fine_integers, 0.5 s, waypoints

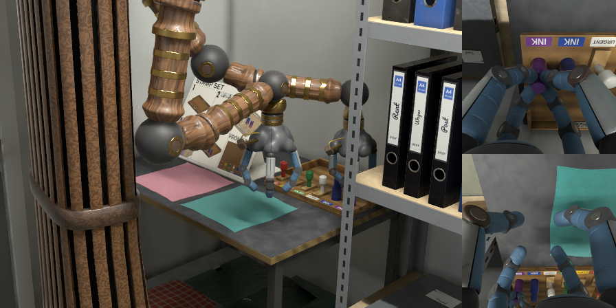R 376 -105 130, 0 0 -100, 55 84 0, 66, tips 0 -43 179, 42 0 179, 0 42 179, -43 0 179. L 657 -117 82, 7 1 -100, -85 52 -6, 13, tips 0 16 178, 17 1 178, 0 -16 177, -16 1 177. Base. Camera -584 -1586 841, 46 82 -33, 87 -49 1
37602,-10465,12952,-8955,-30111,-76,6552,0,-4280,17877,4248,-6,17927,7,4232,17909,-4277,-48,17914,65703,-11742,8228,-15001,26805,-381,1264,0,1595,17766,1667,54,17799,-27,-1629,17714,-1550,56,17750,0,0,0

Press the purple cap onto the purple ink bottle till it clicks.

37710,-10505,12937,-8954,-30101,-63,6594,0,-4289,17875,4258,-5,17921,8,4323,17911,-4290,-48,17909,65555,-11500,6257,-14978,26773,-292,0,0,-480,16427,-1427,-43,15714,-22,1251,15836,1295,-43,15825,-35,-33,-1
